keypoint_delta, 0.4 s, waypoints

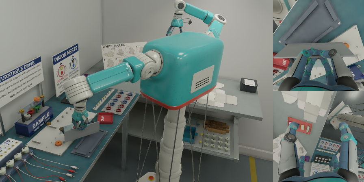R 292 481 1756, -2 100 0, -71 -1 -70, 126, tips 0 -73 123, 72 0 123, 0 72 123, -72 0 123. L -268 837 1143, -6 99 8, -22 6 -97, 3, tips 0 7 121, 8 0 122, 0 -10 122, -9 0 122. Base. Camera 925, 2 46 89, 100 -5 0

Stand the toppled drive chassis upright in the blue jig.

R498500500504498500505502500 L511501489489499518485497510t500470470i458499445m500543445r543500446 B500500500
